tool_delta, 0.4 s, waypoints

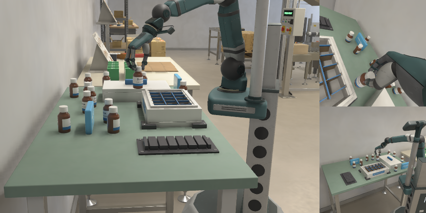R -81 222 1440, -1 100 0, -83 -1 -56, 21, tips 15 27 124, 21 62 126, 4 63 125. Base. Camera 393, 0 26 97, 100 -2 0

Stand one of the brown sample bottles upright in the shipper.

R560426497501500486485t501512497i499491497m500498499 B500500500
